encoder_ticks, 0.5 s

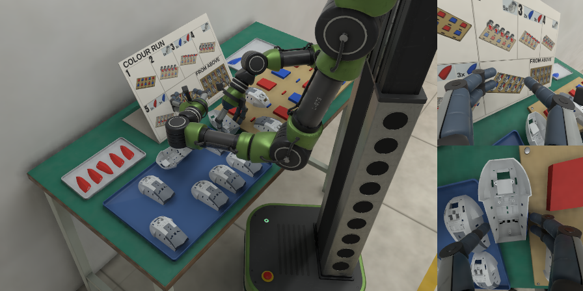R joints -14 -32 123 27 -52 135, 324 -118 29, 12 3 -99, -66 -75 -10, 68, tips 0 -43 146, 12 41 147, -12 42 147. L joints -20 5 78 86 -91 11, 470 -146 127, 31 -92 -25, -92 -36 18, 47, tips 0 33 146, 12 -31 147, -12 -31 146. Torso joints 680. Base. Camera 292 1016 1050, 4 -71 -70, -100 -6 0
1885,1683,3443,2359,1457,3584,68,0,-43,146,12,41,147,-12,42,147,1826,2108,2940,3022,1017,2172,47,0,33,146,12,-31,147,-12,-31,146,680,0,0,2048

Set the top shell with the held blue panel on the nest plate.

1885,1683,3443,2359,1456,3584,55,0,-35,145,12,32,146,-12,35,147,1826,2108,2940,3022,1017,2172,47,0,32,146,12,-31,146,-12,-32,146,680,0,0,2048
